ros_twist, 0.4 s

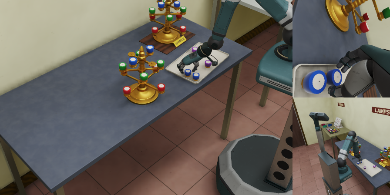R 506 148 41, 20 -23 -95, 76 66 0, 44, tips 15 17 124, 24 76 125, 6 76 125. Base. Camera -246 1562 1240, 44 -61 -66, -81 -59 0

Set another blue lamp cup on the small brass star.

twist: {linear: {x: 0.001, y: 0.000, z: -0.015}, angular: {x: 0.00, y: 0.00, z: 0.00}}
gripper: {position: 0.031}
thumb: {thumb_x: 0.000, thumb_y: 0.010, thumb_z: 0.000}
index: {index_x: 0.000, index_y: -0.011, index_z: 0.000}
middle: {middle_x: 0.000, middle_y: -0.011, middle_z: 0.000}
cmd_vel: {linear: {x: 0.000, y: 0.000}, angular: {z: 0.000}}
